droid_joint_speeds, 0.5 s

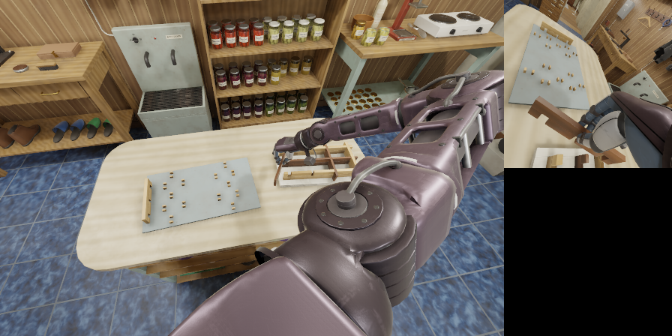R joints 58 99 -101 107 103 -12 -29, 329 -419 129, 0 0 -100, 94 34 0, 3, tips 12 31 105, 21 45 106, 5 47 105, -9 34 49, -17 32 45. Torso joints 809. Base. Head -44 55. Camera 102 -54 680, 41 -40 -82, -70 -72 0

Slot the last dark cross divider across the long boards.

[0.61, -0.05, -0.52, -0.73, 1.40, -0.86, -2.02, 1.00, 0.000, 0.000, 0.000, 0.000, 0.000, 0.000, 0.000, 0.000, 0.000, 0.000, 0.000, 0.000, 0.000, 0.000, 0.000, -0.001, 0.000, 0.000, 0.000, 0.00, 0.00]
